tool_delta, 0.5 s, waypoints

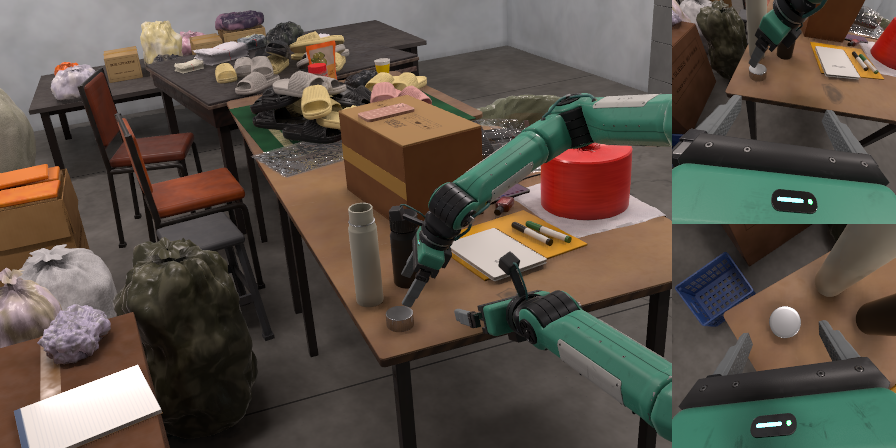R 65 771 1319, -46 88 14, 8 -12 99, 90. L 197 703 1102, -26 40 88, 96 0 28, 110. Camera 870, -5 42 91, 99 11 0

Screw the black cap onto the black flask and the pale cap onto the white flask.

R498499509501493499500 L500500499
